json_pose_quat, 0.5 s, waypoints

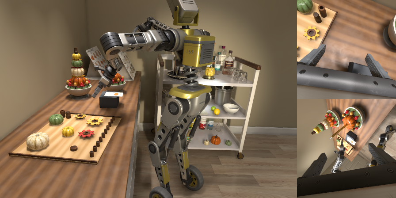R 557 -97 395, -12 75 -65, -26 -65 -71, 110. L 330 450 115, 39 45 -80, 76 -64 1, 105. Base. Camera -742 1089 520, 66 -67 -34, -71 -71 4
{"right": {"position": [0.557, -0.097, 0.395], "rotation": [0.405, -0.903, 0.096, 0.110], "gripper": 0.110}, "left": {"position": [0.330, 0.450, 0.115], "rotation": [0.128, -0.860, -0.402, -0.287], "gripper": 0.105}, "base": [0.000, 0.000, 0.000]}

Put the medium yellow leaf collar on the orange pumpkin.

{"left": {"position": [0.191, 0.541, 0.080], "rotation": [0.184, -0.763, -0.567, -0.250]}}
